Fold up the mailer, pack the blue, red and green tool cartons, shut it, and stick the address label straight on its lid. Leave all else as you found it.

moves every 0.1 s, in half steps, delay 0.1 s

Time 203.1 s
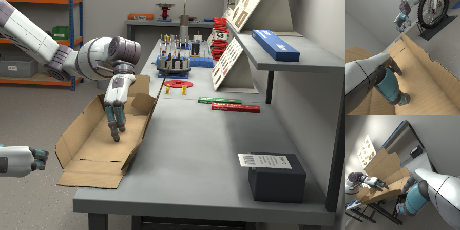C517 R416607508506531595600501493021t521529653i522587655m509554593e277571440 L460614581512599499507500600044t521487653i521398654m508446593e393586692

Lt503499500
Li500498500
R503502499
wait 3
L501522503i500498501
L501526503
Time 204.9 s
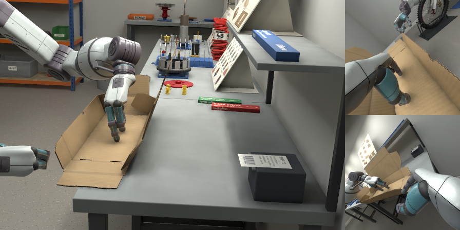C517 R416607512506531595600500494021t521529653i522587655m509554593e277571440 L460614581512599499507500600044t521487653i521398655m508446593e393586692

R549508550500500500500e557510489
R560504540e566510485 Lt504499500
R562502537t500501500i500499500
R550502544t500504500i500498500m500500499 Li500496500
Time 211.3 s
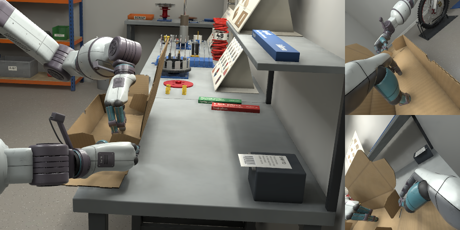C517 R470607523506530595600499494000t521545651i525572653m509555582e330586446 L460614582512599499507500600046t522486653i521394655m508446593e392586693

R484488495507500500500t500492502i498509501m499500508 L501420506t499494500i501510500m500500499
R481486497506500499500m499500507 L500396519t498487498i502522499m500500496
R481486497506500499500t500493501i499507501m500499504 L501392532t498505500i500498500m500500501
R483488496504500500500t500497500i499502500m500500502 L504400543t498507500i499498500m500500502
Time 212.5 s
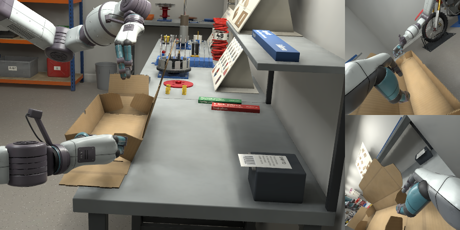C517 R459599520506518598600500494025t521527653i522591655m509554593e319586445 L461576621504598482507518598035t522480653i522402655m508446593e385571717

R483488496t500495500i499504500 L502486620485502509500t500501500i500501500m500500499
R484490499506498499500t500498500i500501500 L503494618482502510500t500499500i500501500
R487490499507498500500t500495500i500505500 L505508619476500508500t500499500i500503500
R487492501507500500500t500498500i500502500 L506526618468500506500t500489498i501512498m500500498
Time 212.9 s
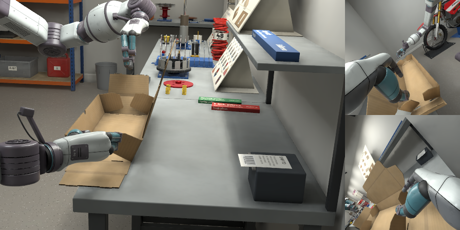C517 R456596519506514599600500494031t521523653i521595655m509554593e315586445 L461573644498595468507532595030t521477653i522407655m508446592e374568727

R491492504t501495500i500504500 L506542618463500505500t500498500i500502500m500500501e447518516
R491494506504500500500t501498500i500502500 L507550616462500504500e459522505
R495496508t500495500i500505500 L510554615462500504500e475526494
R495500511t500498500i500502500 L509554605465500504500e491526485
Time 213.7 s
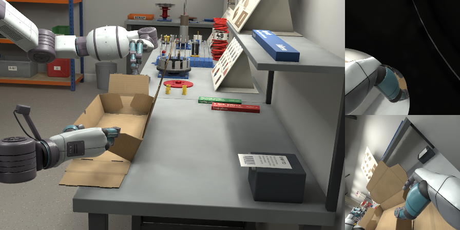C517 R454594523506511599600500494043t522515653i521603655m509554593e313587446 L463586679496574433504567574026t521474653i522410655m508446593e362576729

R501502517t500495500i500505500
R503502518t500497500i500503500
R501502517t500495500i500505500
R501502517t500497500i500503500
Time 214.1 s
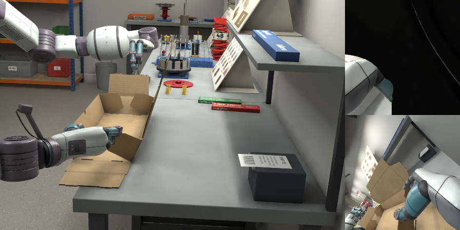C517 R454594526506510599600500494050t522510653i521608655m509554593e313588447 L463586679495574433505567574026t521474653i522410655m508446593e363576729

R500502514t500495500i500505500
R502502515t500497500i500503500
R502502515t500494500i500505500
R501502517t500496500i500503500
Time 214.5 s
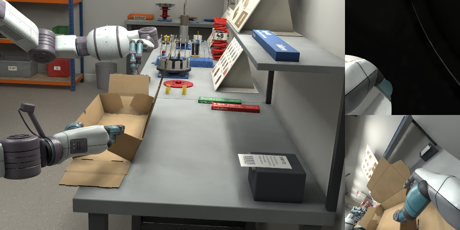C517 R454594530506510599600500494058t522506653i521613655m509554593e314589447 L463586679495574433505567574026t521474653i522410655m508446593e363576729

R499502516t500494500i500505500
R500504514t500493500i500507500
R501502510t500490500i500509499
Rt500490499i501509498
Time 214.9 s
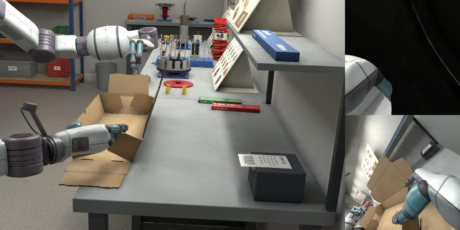C517 R454595533506510599600500494071t522497653i521622655m509554593e315590448 L463586679495574433505567574026t521474653i522410655m508446593e363576729

Rt500492499
Ri500503499
hold
hold
L499498502
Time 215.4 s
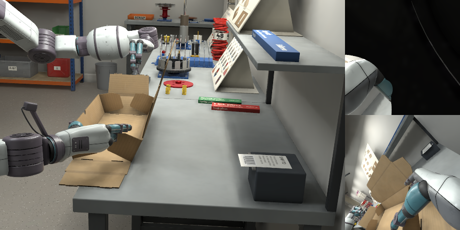C517 R454595533506510599600500494084t521487652i522629653m509554593e315590448 L463586679495574433505567574026t521474653i522410655m508446593e363576729

R498500499 L497498501
hold
hold
hold
R507514504500498500500 L496528491491498499500
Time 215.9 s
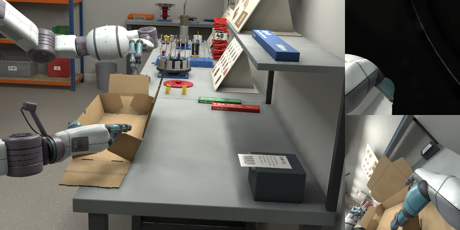C517 R454595533506510599600500494084t521487652i521629653m509554593e315590448 L462586679495574433505567574026t521474653i522410655m508446593e362575729

R512526508500496500500t500499500i500501500e516516515 L491556480483496501500
R510534506e513520517 L489574472477496502500
R505530503t500502501i500498501e504516517 L492562469480496502500
R500524500500500500500e498510511 L491534454488498500500
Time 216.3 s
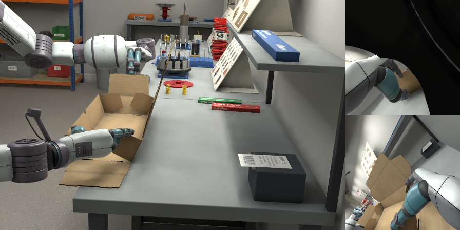C517 R456599534504510599600500496085t522486652i523629653m509554593e317592451 L461594675496567426503574567026t521474653i522410655m508446593e359582725

R498520499t496507502i497494502m500500499 L495504440496500500500
R497518501t495512503i496488503m500500496 L497488430e495514490
R497518501t494516503i496483503 L500484426e494512491
Rt494515502i496485502m500500496 L500486429e496514488
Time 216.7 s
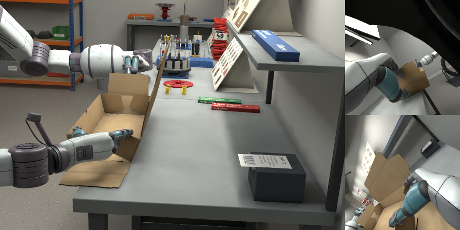C517 R455600534504510599600498496071t528495655i526620656m509554590e317594452 L460597662497563422503578563026t521474653i522410655m508446593e357588720

R497516501t494510501i496491501m500500496 L499490438e497514486
Rt494506500i496496500m500500496 L499494461
R499514502i497498500m500500496
Rt494503500m500500496 Li499499500
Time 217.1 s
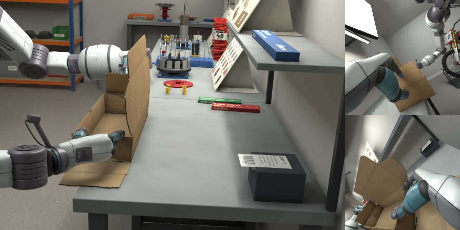C517 R455601534504510599600499496052t528508656i525606658m509554586e317594453 L459595651496563423503578563026t521474653i522410655m508446593e357590718

R499514502m500500496
Rt495501499m500500496
R497516501m500501497
hold
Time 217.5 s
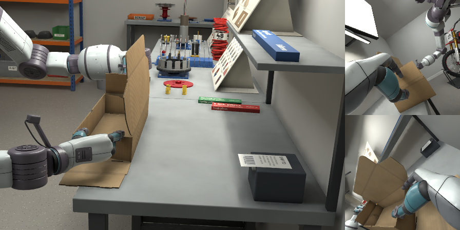C517 R455601534504510599600499496049t527511656i525606658m509554581e316594453 L459595651496563422503578563026t521474653i522409655m508446593e357590718

R497516501t494500500i497498499m500501499
Rt494501500
R499518502
Rt494500499i497498499
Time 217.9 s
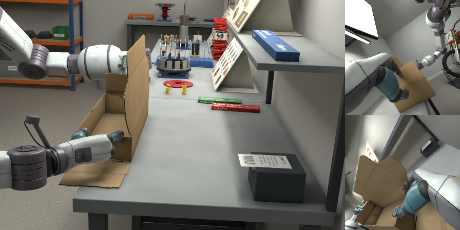C517 R455602534504510599600498496047t528512656i526605658m509556579e316595453 L459595651497563422503578563026t521474653i522409655m508446593e357590718

R497518501
R497518501t493501499i496497499
R497518501t493503499i496495499
R496520502t493504499i496494499
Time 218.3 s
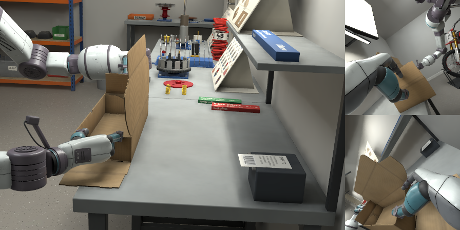C517 R454602534504510599600498496045t529514655i526604657m509556579e316595453 L459595651497563422503578563026t521474653i522409655m508446593e357590718

Rt493505498i497493498
Rt493507498i497491498
Rt492512497i497487497
R500518500t492513498i497487498
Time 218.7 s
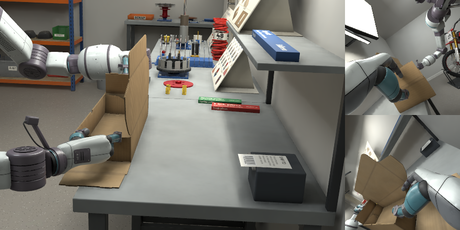C517 R454602535504510599600499496038t530518654i526597655m509556579e316595453 L459595651497563422503578563026t521474653i522409655m508446593e357590718

Rt492506499i497495499
Rt492499500i497501500
Rt492496500i497504500
Rt492495500i497505500m500500502
Rt492494501i497505500m500499504
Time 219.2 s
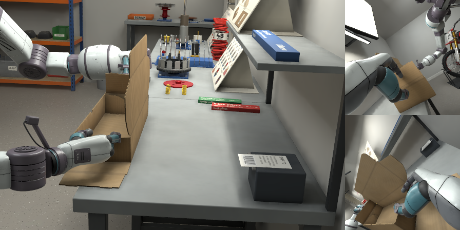C517 R454602535504510599600498496027t529526652i525591654m509556579e316595453 L459595651497563422503578563026t521474653i522409655m508446593e357590718

Rt492494501i497505500m500499505
Rt492494501i497505500m500499505
Rt492493500i497506500m500500504
Rm500500504
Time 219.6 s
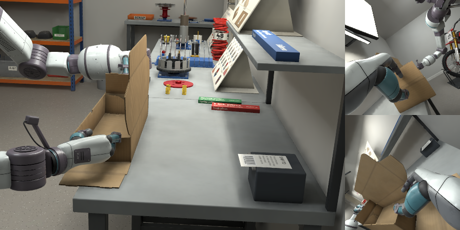C517 R454602535504510599600498496028t529525653i525592654m509554585e316595453 L459595651497563422503578563026t521474653i522409655m508446593e357590718

Rm500500503 L504502498
Rm500500503 L507504497
hold
Rm500500502
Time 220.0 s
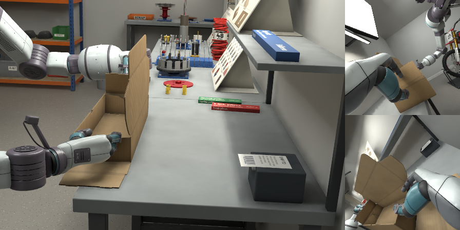C517 R454602535505510599600498496029t529524653i525593654m509554589e316595453 L459595651497563422503578563026t521474653i522409655m508446593e357590718

hold
hold
L503506473
L506510449
R498520499i497505500 L505516444i500501500
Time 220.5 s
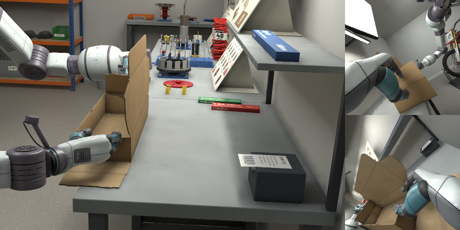C517 R454602535505510599600498496029t529524653i525593654m509554590e316595453 L460595648497563422503578563026t521474653i522409655m508446593e358591717

L504520457503500499500
Rm500500501 L502518471517500499500i500499500
L501510479530500498500i500499500
L502502485537500498500e511460538
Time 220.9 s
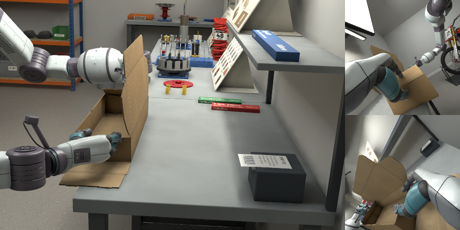C517 R454602535505510599600498496029t530524653i525593654m509554591e315595453 L460598640497568427503573568026t521474653i522410655m508446593e359593714

L501504484539500499500
L501506484540500500500
L501506484539500499500
L502508485539498499500
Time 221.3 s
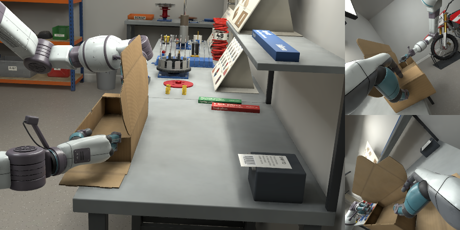C517 R454602535505510599600498496029t530524653i525593654m509554591e315595453 L459600638497586449504551586026t521475653i522409655m508446593e362585721

L502508485539498499500
L504510486539500499500
L503510488537502498500
L501512487537500498500
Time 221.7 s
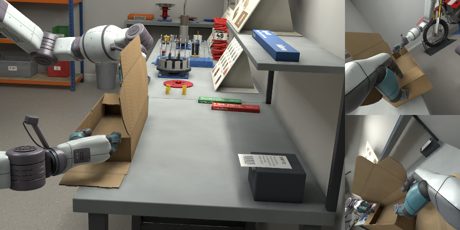C517 R454602535505510599600498496029t530524653i525593654m509554591e315595453 L460602637498597475504525597027t521475653i522409655m508446593e368578724

L501512487539500499500
L503514488539500499500
L505514489537500498500
L503510492523500498500t500498500i499500500
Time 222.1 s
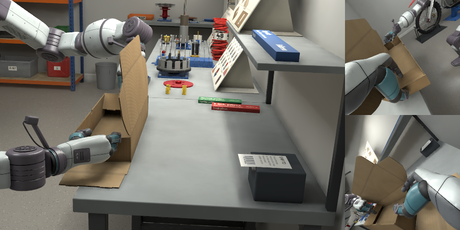C517 R454602535504510599600498496029t530524653i525593654m509554591e315595453 L460604636500600502505498600027t521476653i522409655m508446593e376573723

hold
L503504499502500501500
L503504499t500497500
hold
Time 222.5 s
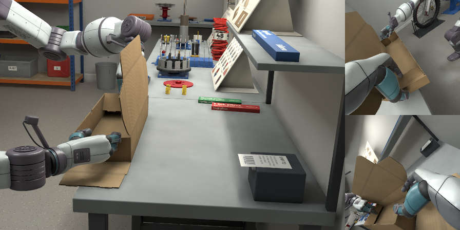C517 R454602535505510599600498496029t530524653i525593654m509554591e315595453 L459604635501600509504491600028t521476653i522409655m508446593e378572722

Lt500494499i500504499
L503506502t501493499i501506499m500500498
L504508505i501506499m500500497
L504508505499502502500i501506499m500500497
L504508505t500495499m500500497
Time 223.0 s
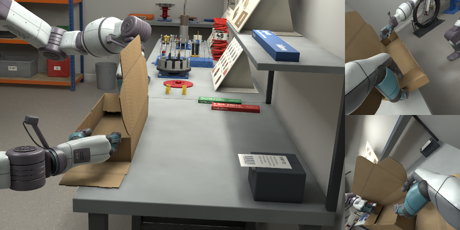C517 R454602535505510599600498496029t530524653i525593654m509554591e315595453 L460605636501600509504491599024t521473653i522411654m509446591e378572722

L503508507498500503500
L505510508m500500499
L505508508496500502500
L504508509i500505500
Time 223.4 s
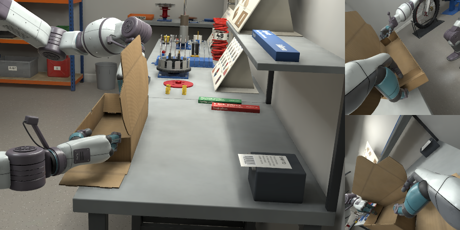C517 R454602535505510599600498496029t530524653i525593654m509554591e315595453 L460606637500600508505492600020t521470652i522412654m509446589e377572723

L504506509494500501500
L504506509492500502500t500498500
L504504509492500502500t500498500i501506499
L504504509492500502500t500498500
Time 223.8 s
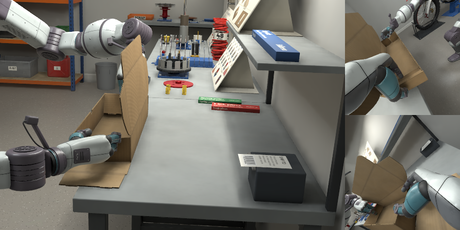C517 R454602535505510599600498496029t530524653i525593654m509554591e315595453 L460606638500600504505496600019t522468652i522412655m509446589e376572723

L504504509492500502500t500498500
L504504509492500502500
L504504509492500502500i501506499
L505504510493500500500
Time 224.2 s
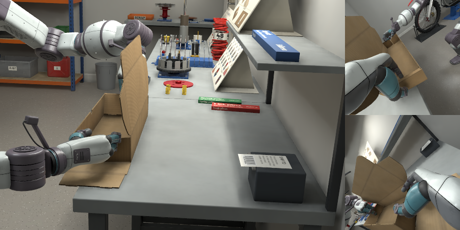C517 R454602535505510599600498496029t530524653i525593654m509554591e315595453 L460607639499600499505501600016t522466652i522413654m509446589e374573724

hold
L504502505497500501500
hold
hold
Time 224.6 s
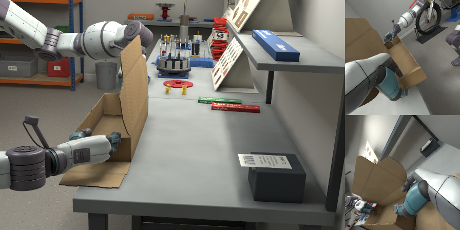C517 R454602535505510599600498496029t530524653i525593654m509554591e315595453 L460607640499600495505505600016t522466652i523413654m509446589e373573725

L503498502496500500500
L502494504490500501500e493496507
L503492507487500501500t500499500
L504492505487500501500i500505499
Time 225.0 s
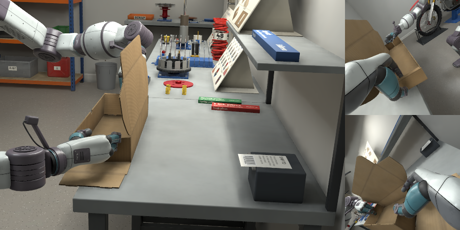C517 R454602535505510599600498496029t530524653i525593654m509554591e315595453 L460606640499600492505508600015t522466652i523414654m509446589e372573725

L502492504487500501500
L504492505487500501500i500506499
L504494505487500501500
L505494503488500500500
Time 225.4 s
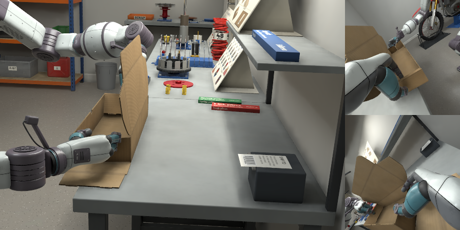C517 R454602535505510599600498496029t530524653i525593654m509554591e315595453 L460604641498598482505518598014t522465652i523415654m509446588e369574726

L503496502493500500500t500499500
hold
hold
Lt500499500
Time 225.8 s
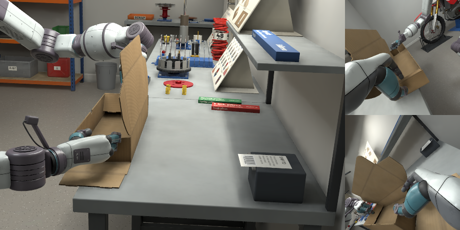C517 R454602535505510599600498496029t530524653i525593654m509554591e315595453 L460603641499598478505522597013t522464652i523416654m509446588e369575726

hold
Li501504500
Li501505500
Lt500499500
Lt500498500i501506499
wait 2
Li500506499
Lt499499500
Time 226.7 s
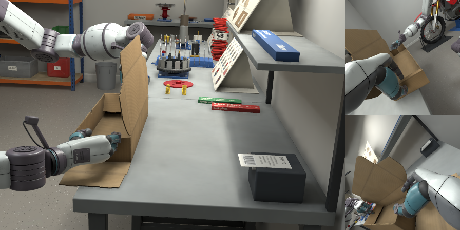C517 R454602535505510599600498496029t530524653i525593654m509554591e315595453 L460603641498597478505522597010t522462652i523417655m509446588e369575726

hold
Lt500499500
L503502502497500501500
L503500502494500501500
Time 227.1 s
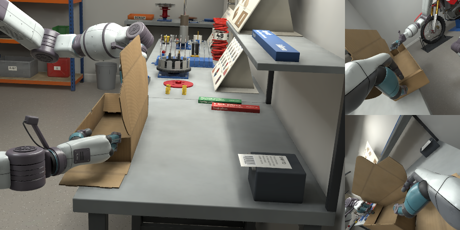C517 R454602535505510599600498496029t530524653i525593654m509554591e315595453 L460603641498597478505522597008t522461652i523418655m509446588e369575726

L502500504493500500500t500499500i501506499
L502500504493500500500i501506499
L502500504493500500500t500499500
Lt500499500i501506499
